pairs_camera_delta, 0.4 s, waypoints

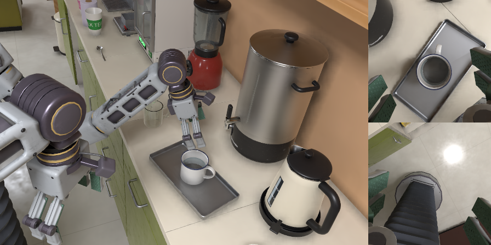R -200 156 620, -8 77 64, -37 57 -73, 112. L 39 30 1029, 30 74 60, -4 64 -77, 112. Camera 873, 8 -76 -64

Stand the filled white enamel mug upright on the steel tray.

R: position x=-1 y=+0 z=-1 | L: position x=+0 y=-7 z=-8 rotation rx=-0.4 ry=-1.4 rz=+1.3
